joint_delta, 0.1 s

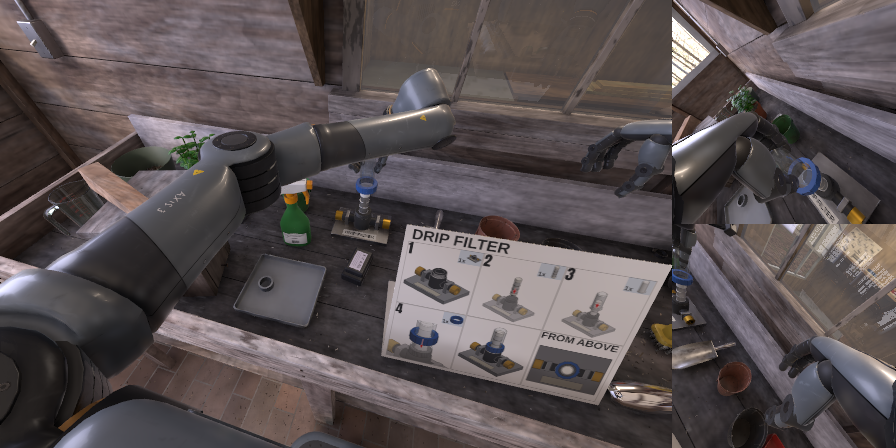R joints 53 77 -35 95 85 -68 7, 654 -348 324, 1 0 -100, 93 37 1, 55, tips 17 11 124, 27 83 125, 6 83 125, -16 83 121. L joints 83 23 -72 59 55 -109 122, 702 102 233, 0 -1 -100, -27 -96 1, 31, tips 16 -22 123, 26 -69 125, 6 -70 125, -14 -63 121. Torso joints 735. Base. Head 16 47. Camera 127 22 630, 66 19 -73, 28 -96 0

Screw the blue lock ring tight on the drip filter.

R500500500500500500500501t500500500i500500500m500500500r500500500 L492499498500496506503485t501490498i500504499m499506498r500500500 B500500500
